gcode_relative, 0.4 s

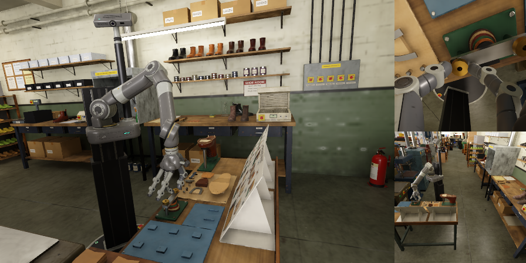R 555 210 893, 0 0 -100, 32 -95 0, 25, tips 0 -26 176, 30 125 157, 0 22 179, -30 125 157. Base. Camera 1471 -145 1367, -86 46 -21, 49 87 -7

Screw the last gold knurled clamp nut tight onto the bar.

G91 G1 X0.3 Y0.5 Z0.2 A0.1 B0.0 C-48.9 S9.9
M100 (thumb) 0.0 -2.9 2.1
